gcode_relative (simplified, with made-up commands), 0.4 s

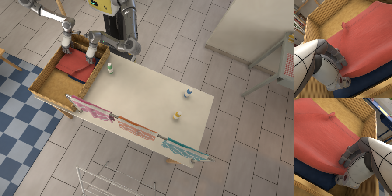R 498 -113 857, -7 -1 -100, 100 0 -7, 30, tips 15 27 135, 25 74 135, 6 74 135, -11 74 132. L 499 88 857, -6 0 -100, -100 0 6, 31, tips 15 -27 134, 25 -74 135, 6 -74 135, -11 -74 132. Base. Camera 1139 740 2218, -35 -5 -93, -39 91 10

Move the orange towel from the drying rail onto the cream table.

T1 G91 G1 X-1.5 Y0.3 Z7.8 A0.4 B2.3 C0.0 S30.2
T2 G91 G1 X-1.3 Y0.4 Z8.7 A0.0 B2.8 C0.0 S30.4
